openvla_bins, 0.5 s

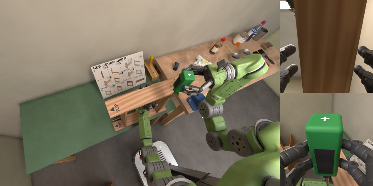R 178 -41 516, -96 23 15, -15 -90 40, 35, tips 19 -25 146, 18 26 145, -18 25 144, -18 -26 146. L 48 14 702, 11 -43 -90, -40 -84 35, 100, tips 19 58 147, 18 -58 147, -18 -58 146, -18 58 147. Base. Camera 1035, 11 -43 -90

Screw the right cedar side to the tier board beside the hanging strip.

145 72 160 122 146 161 39 128 128 128 128 128 128 128 128 128 128 128 128 128 128 128 128 128 128 202 128 128 128 128 128 128 128 128 128 128 128 128 128 128 128
